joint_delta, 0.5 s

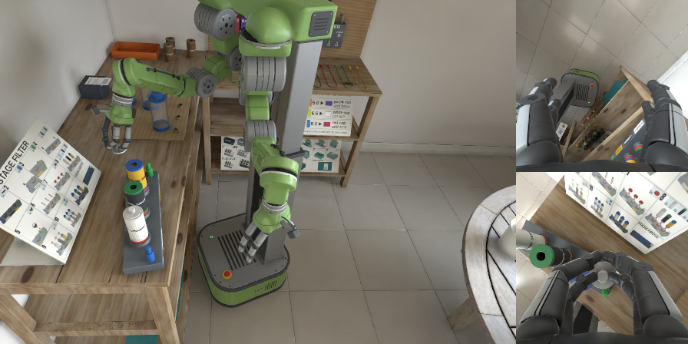R joints -23 -28 85 65 41 -120 135, 507 -17 241, 37 16 -91, 33 -94 -3, 0, tips 18 -6 146, 18 7 146, -18 16 146, -18 -14 146. L joints 72 -43 96 65 105 165 -136, 180 511 221, 0 0 -100, 98 20 0, 126, tips 18 74 147, 18 -74 147, -18 -74 147, -18 74 147. Torso joints 830. Base. Camera 474 953 965, -35 -64 -68, -91 41 8

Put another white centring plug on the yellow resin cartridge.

R410465487531448531512500t500503498i500496498m500495498r500505498 B500500500
